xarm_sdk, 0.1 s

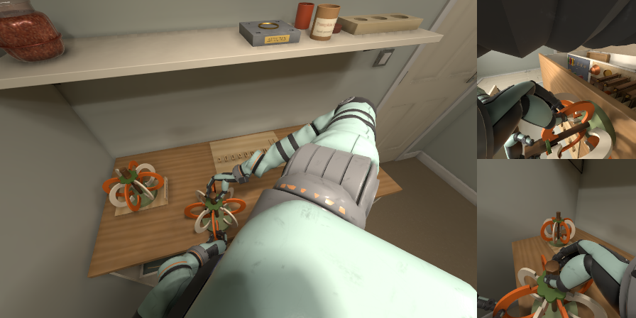R 277 -279 183, 1 71 -71, 100 -2 0, 17, tips 14 25 104, 20 53 105, 3 55 105. L 206 -193 115, 52 -52 -68, 72 69 2, 1, tips 13 -30 104, 18 -44 105, 3 -43 105. Base. Head -57 49. Camera 34 -68 746, 36 -55 -76, -84 -55 0
right.set_servo_cartesian([276.5, -279.4, 183.2, -179.7, -45.0, 88.7])
right.set_gripper_position(178)
right.move_thumb(13.5, 24.5, 103.9)
right.move_index(20.0, 52.9, 105.0)
right.move_middle(3.3, 55.1, 105.1)
left.set_servo_cartesian([205.9, -192.7, 115.2, 178.3, 47.3, 132.3])
left.set_gripper_position(12)
left.move_thumb(12.6, -30.0, 104.3)
left.move_index(17.8, -44.0, 104.7)
left.move_middle(2.9, -43.3, 105.0)
base.move(0.0, 0.0, 0.0)
head.move(-57.0, 49.0)

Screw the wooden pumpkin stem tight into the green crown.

right.set_servo_cartesian([275.4, -279.5, 181.7, -179.7, -45.0, 77.7])
right.set_gripper_position(19)
right.move_thumb(17.1, 53.6, 90.8)
right.move_index(17.0, 33.7, 96.8)
right.move_middle(3.7, 42.4, 100.1)
left.set_servo_cartesian([205.8, -192.4, 115.6, 178.3, 47.4, 132.4])
left.set_gripper_position(0)
left.move_thumb(14.2, -45.8, 98.3)
left.move_index(17.3, -39.3, 102.8)
left.move_middle(3.7, -35.2, 100.9)
